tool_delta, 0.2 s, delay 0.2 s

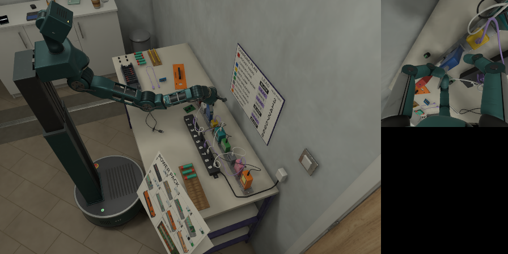R 132 1160 1137, 14 94 31, -80 29 -52, 31, tips 0 -9 135, 45 26 152, -10 6 136. Base. Camera 1298, 1 77 64, 100 -1 0

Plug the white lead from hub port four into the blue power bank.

R499499496499500500485t500503499i500500500m506495496 B500500500
